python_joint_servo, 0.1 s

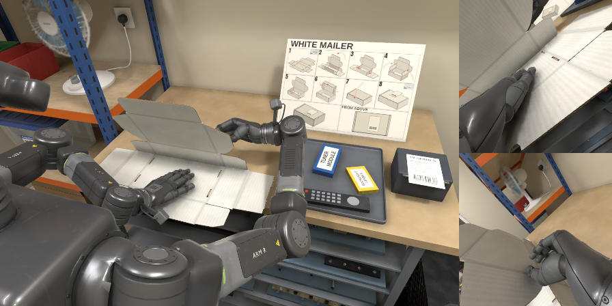R joints 61 24 -26 60 116 -89 6, 541 -104 961, -66 71 -23, 73 69 3, 13, tips 17 33 124, 21 61 126, 4 61 125, -12 61 122, -27 63 109. L joints 82 17 -104 128 14 -100 104, 402 -17 807, 29 -4 -95, -95 13 -30, 31, tips 55 -104 74, 27 -144 96, 4 -156 99, -18 -146 96, -40 -121 88. Torso joints 209. Base. Camera -97 -415 1470, 72 31 -62, 34 -94 -7
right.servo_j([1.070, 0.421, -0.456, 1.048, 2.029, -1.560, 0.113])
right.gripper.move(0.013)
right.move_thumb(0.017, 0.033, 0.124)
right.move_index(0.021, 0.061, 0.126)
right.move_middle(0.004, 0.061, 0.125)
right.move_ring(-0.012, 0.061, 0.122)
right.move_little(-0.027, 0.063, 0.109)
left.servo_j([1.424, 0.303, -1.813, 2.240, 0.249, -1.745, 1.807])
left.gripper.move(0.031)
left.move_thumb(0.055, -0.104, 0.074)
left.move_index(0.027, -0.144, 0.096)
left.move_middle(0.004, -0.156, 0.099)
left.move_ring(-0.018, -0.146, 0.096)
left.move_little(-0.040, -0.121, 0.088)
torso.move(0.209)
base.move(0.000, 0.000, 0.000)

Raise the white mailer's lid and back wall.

right.servo_j([1.059, 0.439, -0.521, 1.172, 1.963, -1.578, -0.022])
right.gripper.move(0.016)
right.move_thumb(0.015, 0.030, 0.124)
right.move_little(-0.027, 0.064, 0.109)
left.servo_j([1.420, 0.315, -1.795, 2.223, 0.318, -1.703, 1.784])
left.gripper.move(0.016)
left.move_index(0.027, -0.137, 0.103)
left.move_middle(0.006, -0.144, 0.111)
left.move_ring(-0.016, -0.139, 0.103)
left.move_little(-0.040, -0.124, 0.084)
